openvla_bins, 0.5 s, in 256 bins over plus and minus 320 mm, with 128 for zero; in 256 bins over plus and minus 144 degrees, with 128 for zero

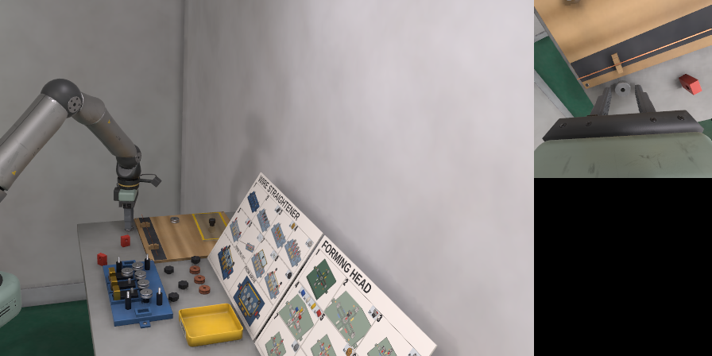R -441 141 1873, -7 94 33, 9 34 -94, 43. Base. Camera 807, 7 -94 -33

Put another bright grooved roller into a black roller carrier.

128 132 130 128 128 128 99 128 128 128
